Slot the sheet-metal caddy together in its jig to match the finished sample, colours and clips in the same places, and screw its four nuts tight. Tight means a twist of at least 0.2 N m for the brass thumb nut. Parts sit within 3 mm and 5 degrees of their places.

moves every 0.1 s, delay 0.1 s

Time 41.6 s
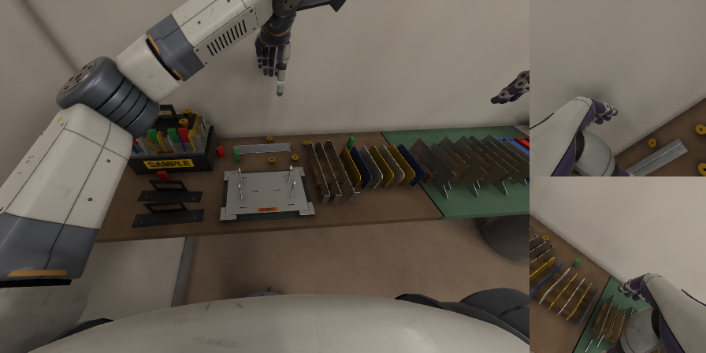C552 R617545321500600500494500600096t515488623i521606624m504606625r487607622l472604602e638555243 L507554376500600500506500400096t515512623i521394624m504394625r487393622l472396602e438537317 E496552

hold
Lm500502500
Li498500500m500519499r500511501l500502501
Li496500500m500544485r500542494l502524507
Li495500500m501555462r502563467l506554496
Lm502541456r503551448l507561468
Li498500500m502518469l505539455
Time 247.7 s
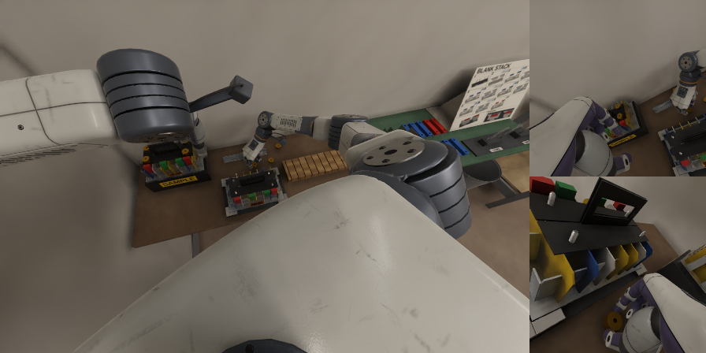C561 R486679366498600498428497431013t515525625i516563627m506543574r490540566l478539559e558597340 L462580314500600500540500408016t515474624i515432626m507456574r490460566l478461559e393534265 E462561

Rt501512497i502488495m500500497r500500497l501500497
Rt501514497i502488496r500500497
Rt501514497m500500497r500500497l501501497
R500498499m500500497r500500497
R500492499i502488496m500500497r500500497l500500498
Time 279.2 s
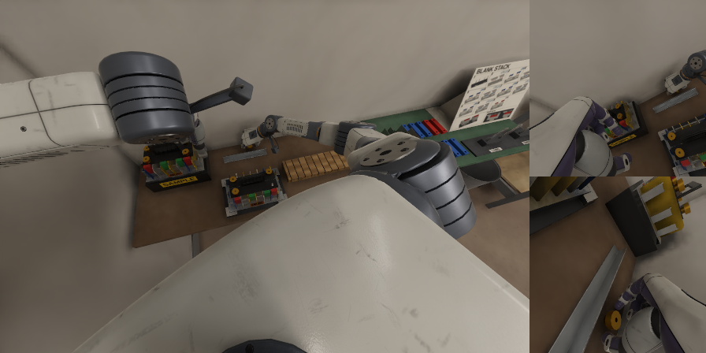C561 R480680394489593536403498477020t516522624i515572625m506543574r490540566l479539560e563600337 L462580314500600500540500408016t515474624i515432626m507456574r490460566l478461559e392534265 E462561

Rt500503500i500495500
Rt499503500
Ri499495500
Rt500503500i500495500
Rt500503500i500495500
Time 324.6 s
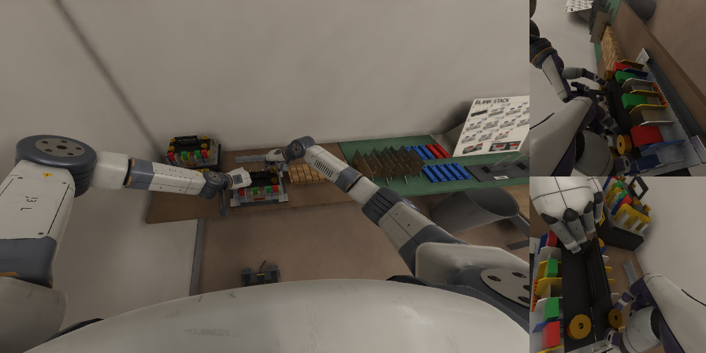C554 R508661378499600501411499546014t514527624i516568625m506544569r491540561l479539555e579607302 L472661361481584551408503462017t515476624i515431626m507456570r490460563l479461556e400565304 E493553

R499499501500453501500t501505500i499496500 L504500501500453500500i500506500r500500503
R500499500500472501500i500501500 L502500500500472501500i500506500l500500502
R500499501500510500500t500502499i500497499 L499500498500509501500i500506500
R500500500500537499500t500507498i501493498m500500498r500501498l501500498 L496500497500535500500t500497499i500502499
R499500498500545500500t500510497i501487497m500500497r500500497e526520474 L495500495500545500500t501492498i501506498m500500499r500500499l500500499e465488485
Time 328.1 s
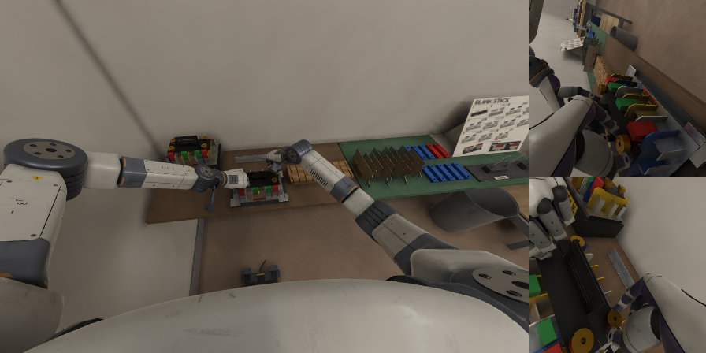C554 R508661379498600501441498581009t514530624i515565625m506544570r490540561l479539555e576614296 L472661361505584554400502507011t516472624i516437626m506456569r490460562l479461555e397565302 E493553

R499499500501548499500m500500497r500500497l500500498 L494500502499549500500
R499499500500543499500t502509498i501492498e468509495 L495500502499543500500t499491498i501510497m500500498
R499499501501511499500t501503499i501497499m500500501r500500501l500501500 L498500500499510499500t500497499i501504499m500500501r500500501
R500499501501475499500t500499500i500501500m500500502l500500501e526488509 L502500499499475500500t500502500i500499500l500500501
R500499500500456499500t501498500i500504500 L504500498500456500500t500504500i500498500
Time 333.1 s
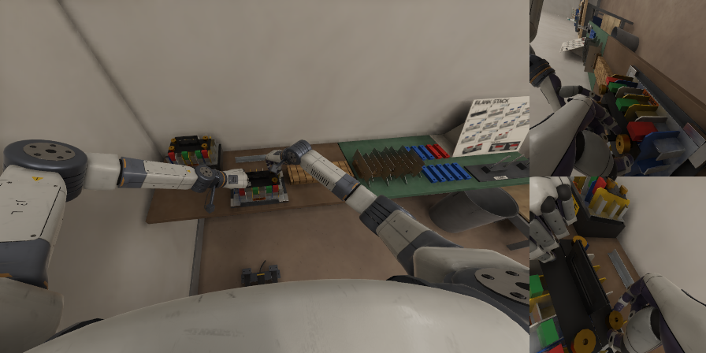C553 R508661378499600502427498569013t511527623i515568624m507544566r490540559l478541554e578611299 L472661361496584554401503489020t516478624i515429625m507456570r490460562l478461556e397566302 E493553

R501500502499455501500t502497501i500500501m500500504r500500502l500499502 L504500501500457501500m500500502r500500502l501500502e519516507
R500498501500463501500t502497501i500502501m500500505r500499503l501499504 L502501499500472501500m500500502r500500502
R498498500500474501500m500500502r500500502l501499502 L500501499500489501500r500500502
R499499500499486500500t502499500m500500502r500500502l500500502 L499500500m500500502r500500502l500500502
Ri500501500m499500502r500500502l500500502
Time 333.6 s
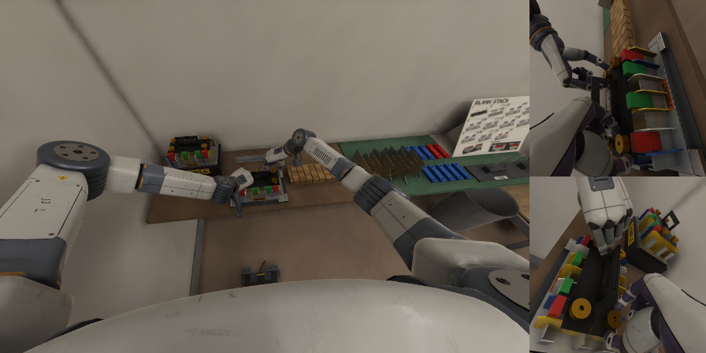C554 R508661379498600501401498512018t513524624i515570625m507543570r490540562l479539557e574602309 L472661361470584545418502442020t515477624i515429626m506457573r490460565l479461558e404569305 E493553

Lm500499501
Rm500500502r500500502
Rm500500502l500500501
Rr500500502
R500500500
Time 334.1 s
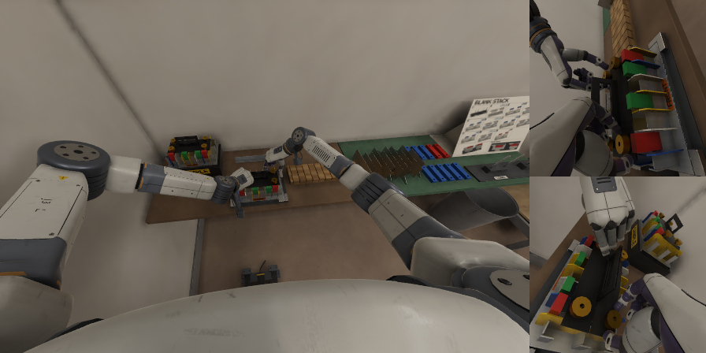C553 R508661379498600500401498510018t515523624i515571625m506543573r491540565l479539559e572601310 L472661361470584546418502443020t515477624i515429626m506456574r490460566l479461559e404569305 E493553

R500500499501500501500 L500499501
R501500498t500504500i499496500 Lt500496500i500506500
hold
Ri500495500 Lt500496500i500506499
Rt500503501i500499500 Lt500496500i500506499
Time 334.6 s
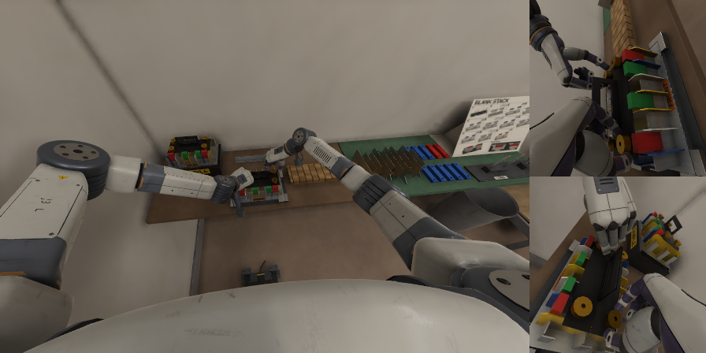C553 R508661378497600501401497510014t515527624i515568626m506543574r491540566l478539559e573602309 L472661361470584546418502443015t515474624i515434626m506456574r490460566l479461559e404569306 E493553

Rt500503501 Lt500501500i500503500
Rt500504500 Lt501491498i502510498m500500499r500500499l500500499
Rt501509497i501489497m500500499r500501499l500500499 Lt502479494i504521493m500500497r500500497l500500497
Rt502520493i503477493m500500497r500500497l501500497 Lt503469489i505529487l501500497
R499500500t503529488i505468487 L500500499500500499500m500500497r500500497
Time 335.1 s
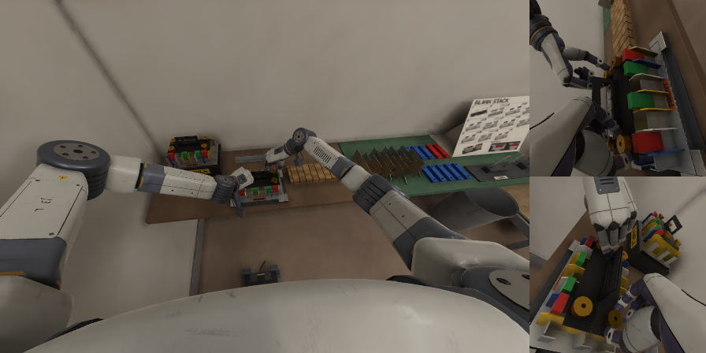C554 R508661378497600501401497510010t515530624i515567625m506543573r491540566l478539559e573602309 L472661361470584546418502443011t515472624i516437625m506456572r490460564l478461557e404569305 E493553

Ri505470488m500500497r500500497l501501497 Lt503470488i504530486m500500497r500500497l501499498
Rt503529488m500500497r500500497l501500498 Li505530487m500500497l501499498
Rt503529488m500500497l500500498 Lm500500497r500500497l500499498
R500500500500504500500i500472488m500500497r499500497l500500498 L501500498500504500500m500500497r500500497l500500498
R499500500500511500500 L500500499500511500500
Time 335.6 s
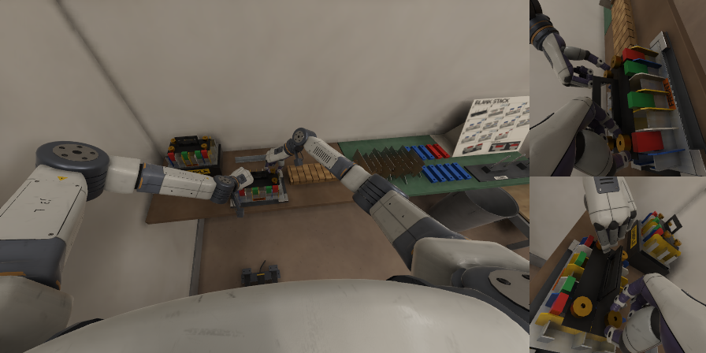C554 R508661378497600501401497511008t515530624i521564625m506543568r491540561l479539555e573602309 L472661361471584546418503443010t514471624i515437625m507456568r490460560l479460554e404569305 E493553

R500500500500516500500t504529488m500500497r500500497l500501498 L500499499500517500500m500500497r500499498l500499498
R501499502500519500500 L500500499500519500500t503474490i505528488m500500497
R501499502500520500500 L500500499500519500500t502473490i505529487r500499498l500499498
R502499503501520500500t507529488i503474489m500501498r500501499l500501498 L500500499500520500500t502472489i506531486m500499498r499499499l500499499
R502499503501516500500 L499500499499517500500
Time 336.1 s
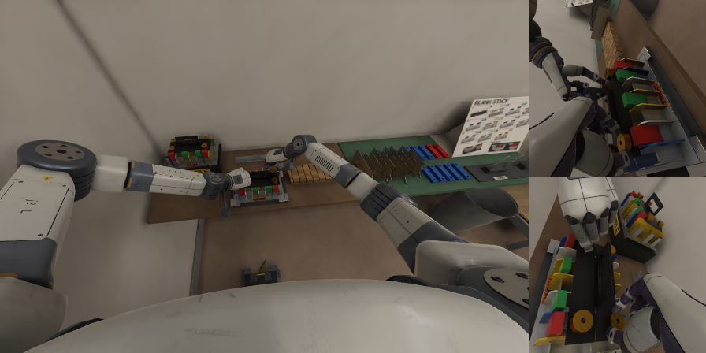C553 R508661378498600500408498540007t512530624i517562625m506543565r491540558l479540552e578605305 L472661361485584553405503470010t516471624i517436626m507456564r491459557l478459551e400567304 E493553

R502499504501509500500t510529488 Lt501475491i504528488r499498499
Ri501474488m500501499r499501499 Lt500481494i504522492l500500499
Lt498488497i502515495m500500499
Rt511529488r500501499l500501500
Ri504475489r500502499 Lt498487496i503517494
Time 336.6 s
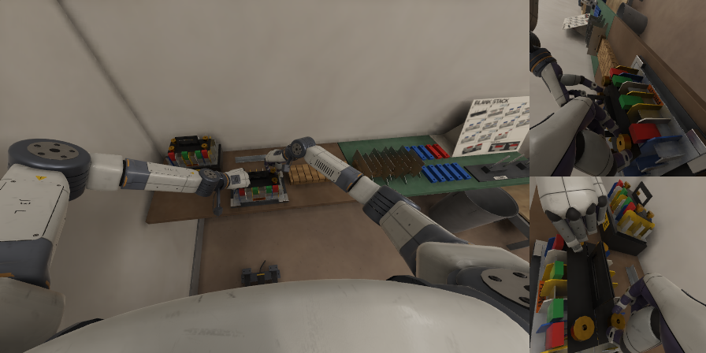C553 R507661378498600501413497549008t513530624i516562625m506545563r490541557l478541551e580606303 L472661361491584554402502480010t517471624i515436626m507455562r490457556l478458550e398566303 E493553

Lt499483495i504520493
Lt499480494i504523491m500500501
L501500501t499478492i504526489
Lt499475491i505529488
Lt499476491i505528488
Lt498484495i504520493m500499499
R501501501500500500500 Lt497489497i503516495
hold
R501500501
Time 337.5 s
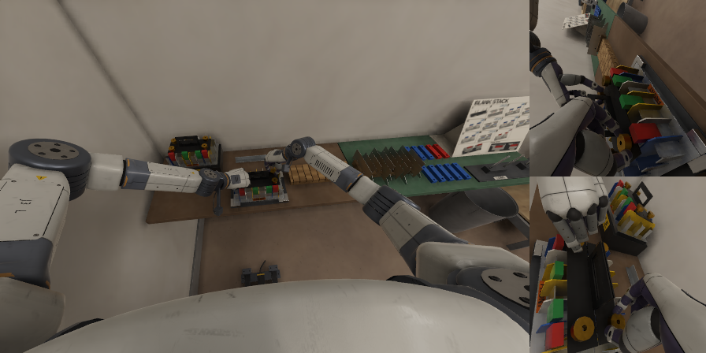C553 R507661377498600501413497549008t515531624i515562624m506545563r490543556l478542551e580606303 L472661361491584553402502480011t517471624i516436626m507454562r490457556l478458550e398566303 E493553

Li502515495m500501501
R500500500500500500500
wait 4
Rt504515495i502487496 Lt497484495i502518493l500500501
Rt500501500i500499500 Lt497481494i503521492
Rt500498500i500502500 Lt498478493i504524491
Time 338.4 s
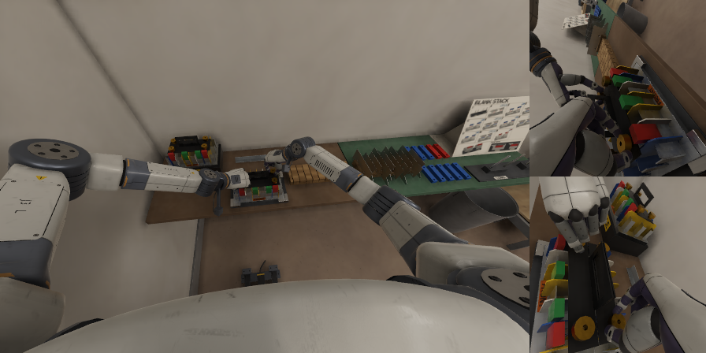C553 R507661377498600501412497548008t515531624i515562625m506545563r490543556l478542551e580606303 L472661361491584553402502480011t516472624i515437625m507455563r490457556l478458551e398566303 E493553

Rt501496500i500504500 L500500501t499475491i505526489
Rt501493500i500507500m500500502r500499502l500499501 Lt499472489i505529487l501500500
Rt500493500i499509500m500497504r500497503l501498505 Lt499471489i506530486
Rt500496500i500504500m500498507r500498506l500499503
Rm500499507r500499504l501498505
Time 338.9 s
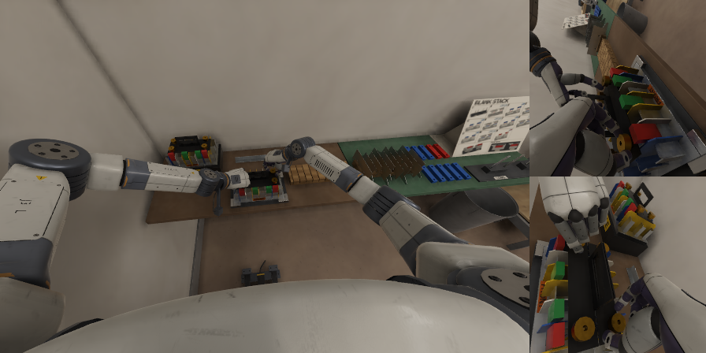C553 R507661377498600501412497548019t515523624i515571625m506543566r490541558l478541554e580606303 L472661361491584553402502480010t516471624i516437625m507455563r490457556l478458551e398566303 E493553

Rm500500506l500499504
Rm500501504r500500502
R501500502m500500502r500500502
R504500505500502500500m500501502r500500502l501500501
R504499506r500500502l501500501
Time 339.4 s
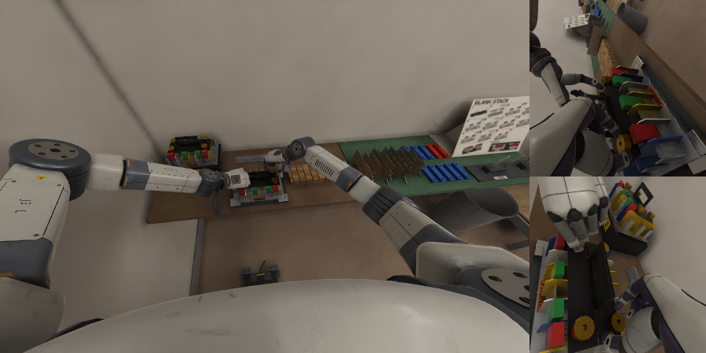C553 R507661378498600501413497549020t515522624i515571625m506543573r490540563l478539558e580606303 L472661361491584553402502480010t516471624i515437625m507455563r490457556l478458551e398566303 E493553

Rr500500502
Rr500500502l500500501
hold
Rt500504500i500497500
hold
Ri499497500
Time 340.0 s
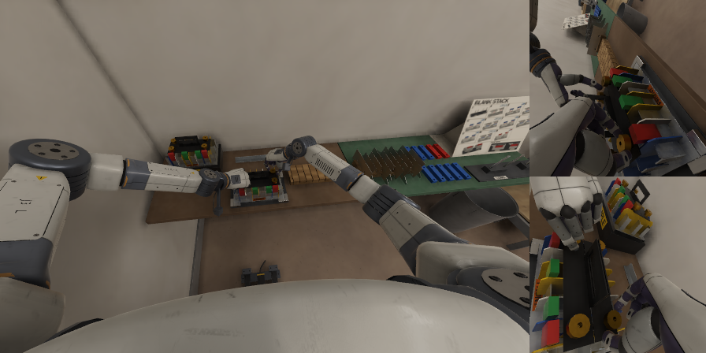C553 R508661379498600501413497550018t516524624i516570625m506544574r490540566l478539560e580606303 L472661361491584553402502480010t516471624i515437625m507455563r490457556l478458551e398566303 E493553

Rt499503500i499497500
Ri500497500
Rt499503500i500496500
Rt500503500i500496500
Rt500503500i500501500
Rt501504499i501495499
Rt502516496i503483495m500500497r500500498l500500498
Rt503526490i505472489r500500497l501500497 Lt498471489
Rt503528489i505471488m500500497
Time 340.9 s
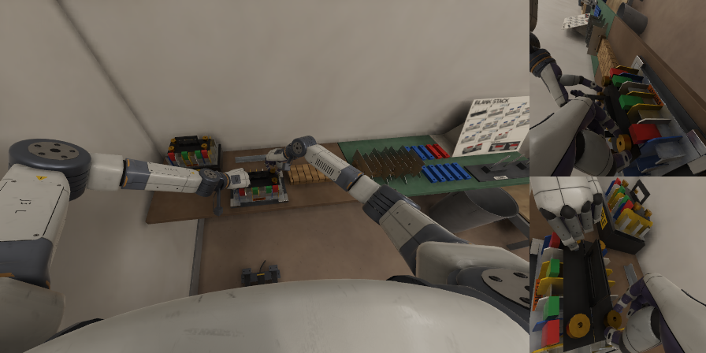C553 R508661379498600501413497550010t515529624i515565625m506544574r490540566l478539559e580606303 L472661361491584553402502480010t516471624i515437625m507455563r490457556l478458551e398566303 E493553

R500500499500500500500t502528489i501470487m500500497r500500497l501501497
R499500498t504528489m500500497r500500497
R501500500500504500500t507528489i503472488m500500497l500500498 L500500501501505500500
R500500500500511500500i502471487m500500497r500500497l500500498 L499500501501512500500
R501500500500517500500 L498500501500517500500
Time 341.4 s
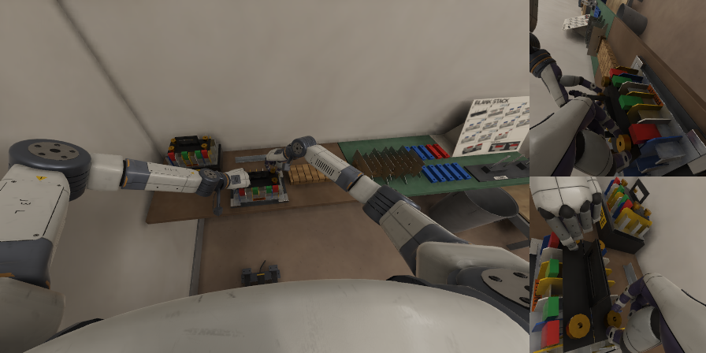C553 R508661379498600501415497552008t512531624i517564625m506544568r490540561l479540555e580606303 L472661361492584554402503482010t515471624i515437625m507455563r490457556l478458551e398566303 E493553

R502500501500519500500t510529488i505472488m500500497r500501497l500501498 L498500501500519500500
R502500502500520500500 L498500501500520500500
R502500501501520500500t512528488m500500497l500501498 L498500501500520500500
R501500501501516500500m500501498r499501499 L498500501500520500500
L499500502500520500500
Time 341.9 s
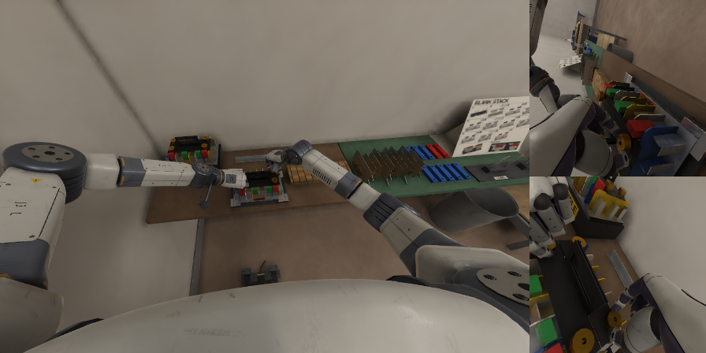C553 R508661378498600502436497576007t509532623i519563625m507544564r490541557l478541552e580610299 L472661361510584554401503515009t516470624i515437625m507455563r490457556l478458551e396567302 E493553

Rt514528489r500501499 L499500501500516500500
L499500501499508500500
Rt515528488r500501499
L500500500500501500500t497473489i506531485
Rt516529488
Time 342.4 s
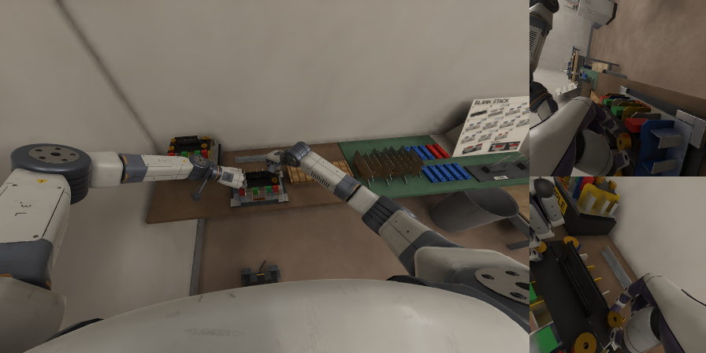C553 R508661379498600503441497580007t510531623i519563625m506545563r490542556l478541551e580611298 L472661361521584550406503535009t516470624i515437626m507455563r490457556l478458551e398568302 E493553

hold
R501500500
hold
Rt516529487 L501500499
hold
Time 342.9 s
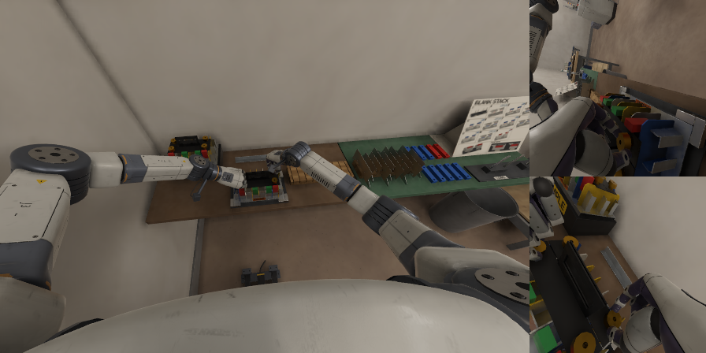C553 R508661379498600503440497580008t512531623i519563625m506545563r490543556l478541551e580611298 L472661361521584550406503535009t516469624i515436626m507455563r490457556l478458551e398568302 E493553

Lt496474490i506532485
hold
hold
R500500500500507500500 L500499499500507500500
R500500500500512500500t516529487 L499499500500514500500
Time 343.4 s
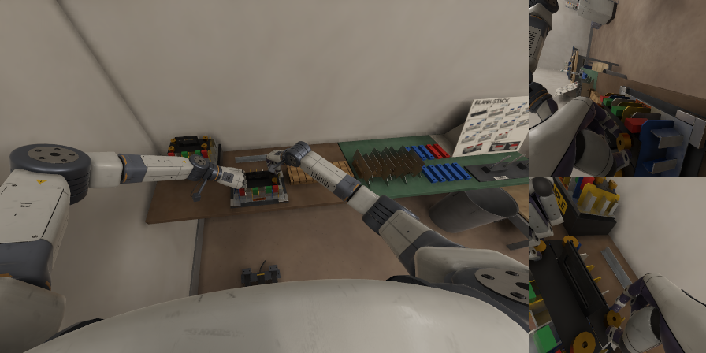C554 R508661379498600503440497580008t514531624i519564625m506545563r490543556l478541551e580611298 L472661361521584550406503535009t516470624i515437626m507455563r490457556l478458551e398568302 E493553

R500500499500514500500 L499500500500517500500
R500500499500513500500 L499500500500515500500
R500500500500509500500 L500499500500510500500
Lt495473489
hold
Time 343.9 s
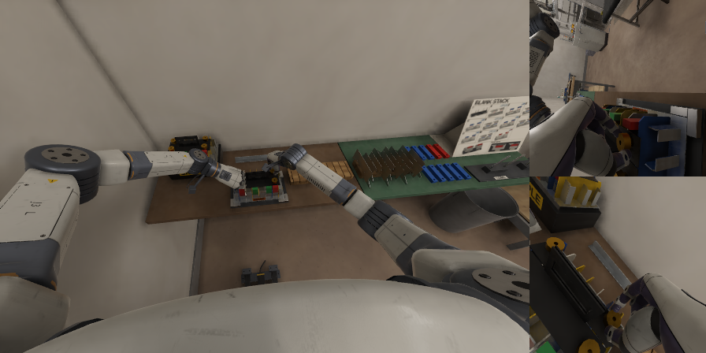C554 R508661379499600503457497590009t515530624i519564625m506545563r490543556l478541551e577614296 L472661361532584545416503554009t517470624i515437626m507455563r490457556l478458551e401570303 E493553

hold
Rt508516495i499484494 L500500500t496486496i503517494
R500499500t500501500i500499500 L500498500500500500500t501500500i500501500
R502492500501500500500t500498500i500502500 L500491500t500502500i500498500
R508484499501499500500t501496500i501504500 L500481500t499504500i500496500
R524479497500494500500i501503500 L500469500t498505500i500495500m500500502r500501502l500501501
R540482495499489500500t501495500i500502500m500499503r500499502l500499502 L501463499t499504500i500496500m500503504r501503503l500500503
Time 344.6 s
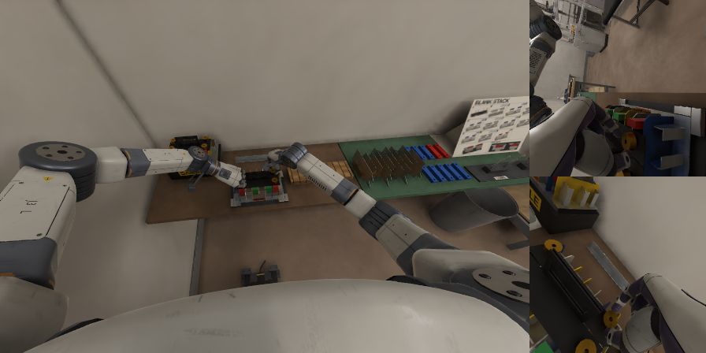C554 R509658378499600504456496590012t515528624i519566625m506545563r490543556l478541551e579613296 L472657361532584545416503554013t517472624i515434626m507455563r490457556l478458551e400567303 E493553

R553487495499486500500t500497500i498501500m500499506r500497503l500499504 L501460500t499502500m500502508r500502506l500501503
R559492494499484499500i497501500m500500506r500498506l500499503 L501463500m500501507r500501504l501502506
R560495494499483499500i497501500m500500506r500499504l501499505 L500472500m499499506
R560496495499483500500i498501500m500500505l501499504 L499480501m499499504r500500502l500500503
R559496495498483500500m500499504r500500502l501499504 L499489500r500500502l500500502
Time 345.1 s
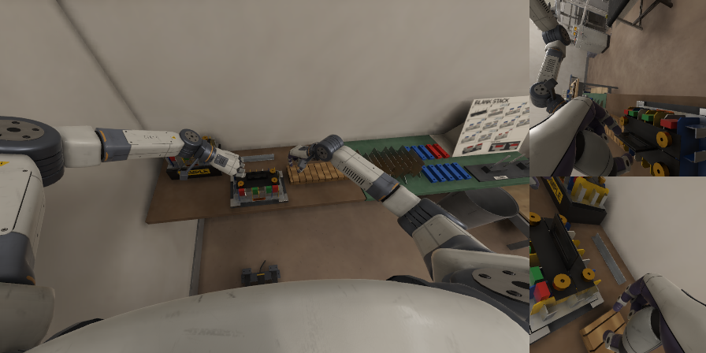C553 R535652376500600502435498576017t515524624i516569625m506544570r490540561l478540555e600603291 L472639361532584545416502555018t516476624i515430626m507457571r490460562l478461557e395553303 E493553

R555496494499484499500m500500502r500500502l500500502 L500496500r500500502
R545496495499488500500m500500501r500500502 Lt499500500r500500502
R533498496499491500500r500500502 Lr500500502
R517499499r500500502 Lr500500502l501500501
R505500500
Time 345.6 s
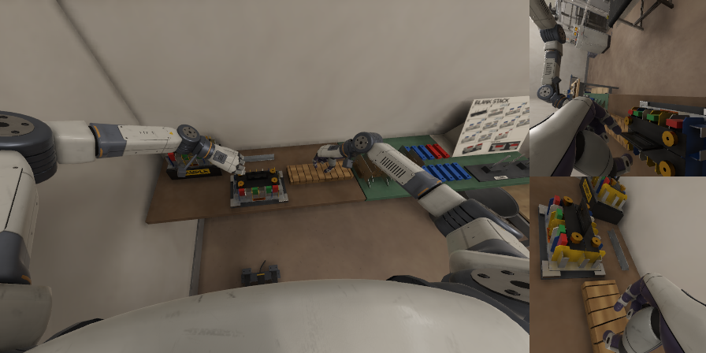C553 R561650373499600501419499558018t515524624i515569625m507543574r490540564l478539559e613595286 L472636361532584545416503555018t515476624i515430626m506457574r490460565l478461559e395551302 E493553

hold
hold
hold
L502499501500499499500
L506498504500497498500
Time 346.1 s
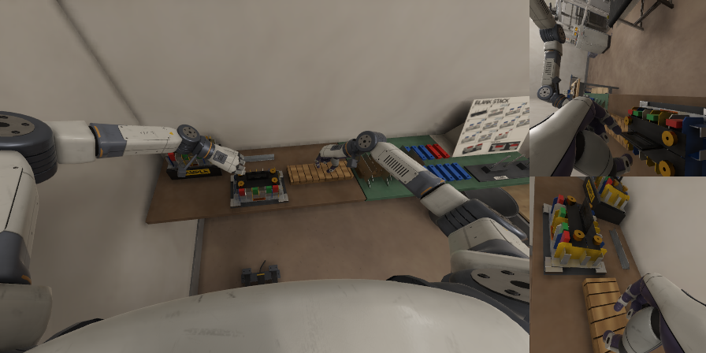C553 R562650373500600500418499557018t515524624i515569625m507543574r490540566l478539559e613595286 L472636361532584544416503555018t515476624i515430626m506457574r490460566l479461560e395551302 E493553

L511497508501495497500
L517496512502492495500
L522493516503488493500
R501500500500499500500 L526491519503484491500
L528488522502481489500
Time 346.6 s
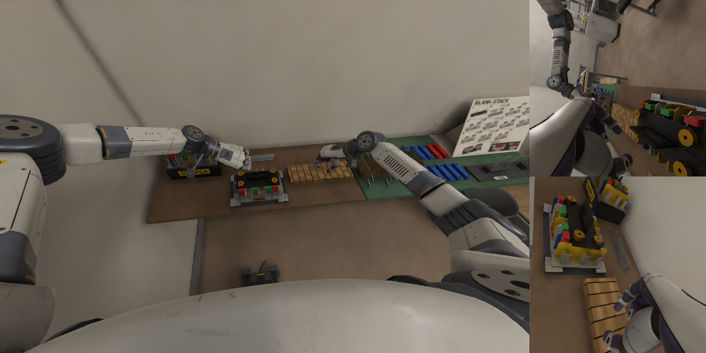C554 R562650373500600500418500557018t515524624i515569625m507543574r490540566l478539559e613595286 L479634366532580550411508544018t515476624i515430626m506457574r490460566l479461560e397554303 E493553

R500500500500500500500 L528486524501479487500
L526484526500476486500
L523484527499473485500
L517484527497470484500
L511485525495469484500
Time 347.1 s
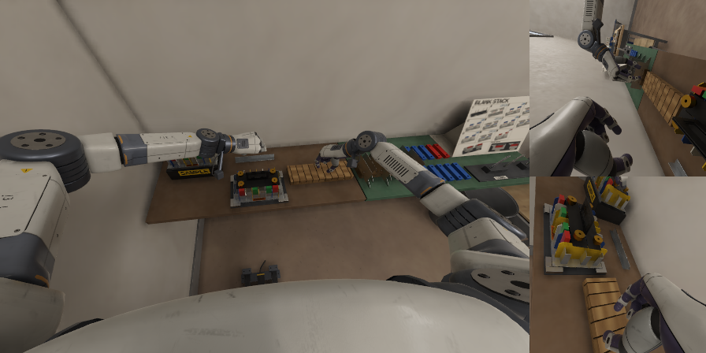C553 R562650373500600501418500557018t515524624i515569625m507543574r490540566l478539559e613595286 L492626379526574562405529506018t515476624i515430626m506457574r490460566l479461560e400563305 E493553

L505487524493467484500
L499491521490466484500
L492497515488466484500
L487502510487466485500e509529495
L483507504485466486500e509530493
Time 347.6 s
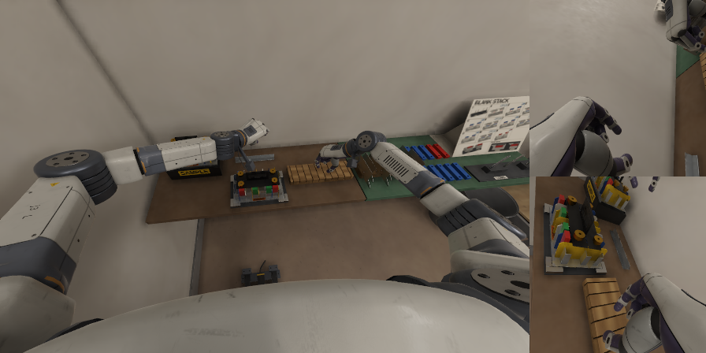C554 R562650373500600500418500557018t515524624i515569625m507543574r490540566l478539559e613595286 L493621391511578561429549449018t515476624i515430626m506457574r490460566l479461560e404575304 E493553

L480510499484468488500e510528493
L477513495483469490500e509524493
L475516490483471492500e508522493
L476517486483474494500e508520493
L479517483483477495500e508518493
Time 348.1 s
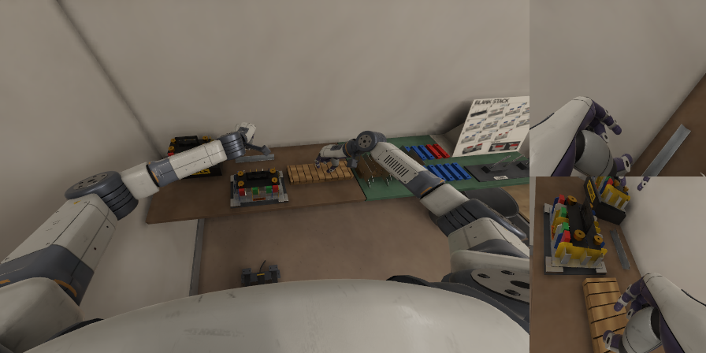C553 R562650373500600501418500557018t515524624i515569625m507543574r490540566l478539559e613595286 L482627389500593538481537409018t515476624i515430626m506457574r490460566l479461560e409588300 E493553

L481516481483479495500e507515494
L484514480485482496500e506513495
L487512482487486498500e505511495
L491509485490490499500e505509496
L493507489492492499500e504506497
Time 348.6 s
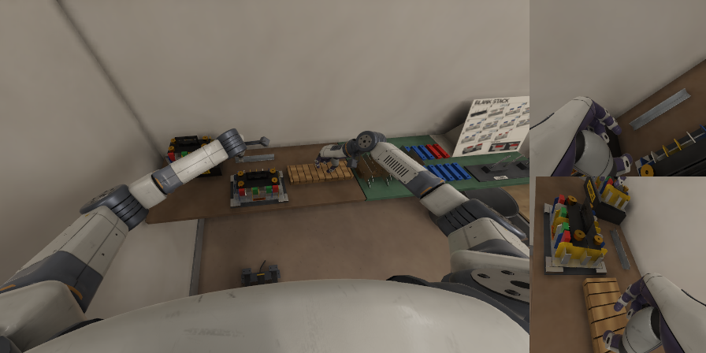C553 R562650373500600500418500557018t515524624i515569625m507543574r490540566l478539559e613595286 L473636378499599511517511402018t515476624i515430626m506457574r490460566l479461560e412596297 E493553

L496504493495495499500e502504499
hold
L499500499
hold
hold
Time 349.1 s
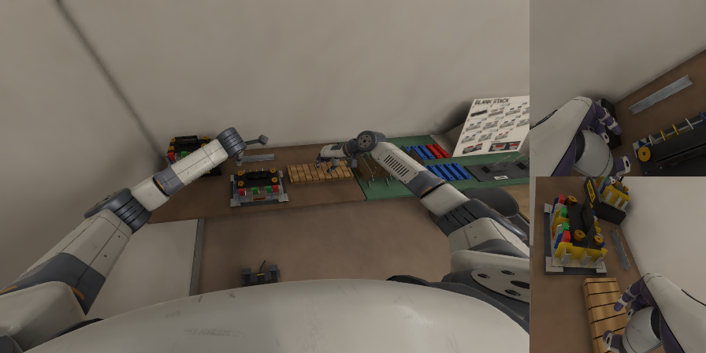C554 R562649373500600500418500557018t515524624i515569625m507543574r490540566l478539559e613594286 L471637375500600503524503403018t515476624i515430626m506457574r490460566l479461560e412598296 E493553

R493501498501496499500t500498500i500502500 L500507500t500502500i500499499
R484502497503490498500 L500516500
R473502495506483497500 L500528500i500499500
R465502494508478497500 L500535501
R458503493509474497500e486505511 L500535500
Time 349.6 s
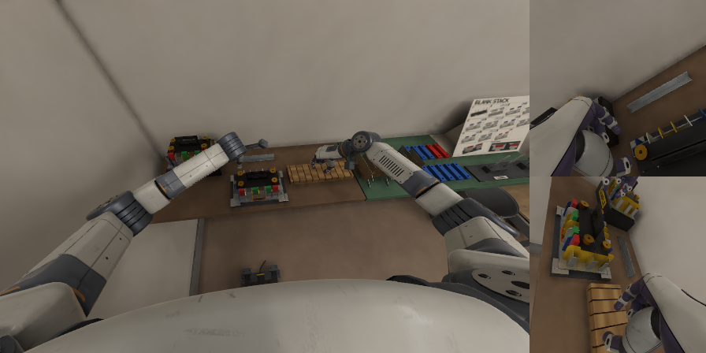C553 R556650372502600505411499545020t515522624i516571625m507544574r490540566l478539559e611596287 L471643375499600503524503403020t515478624i515429625m506457574r490460566l479461560e413600295 E493553

R457503492510472498500 L500527500500499500500
R456503491511470499500 L500515499
R457503491511470500500 L500505500500500500500
R457503492511471501500 L500500500
R458503493510472503500
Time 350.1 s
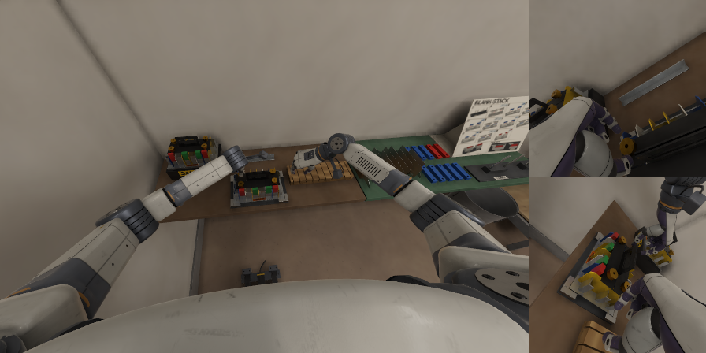C553 R534652368498597524400499495020t515522624i516571625m507544574r490540566l478539559e602600293 L471655375499600502525502403021t515478624i515428626m506457574r490460566l479461560e416604292 E493553

R459504493509472504500
R460505493509473504500
R469507494508478504500
R480508496505484503500
R490506498503491502500
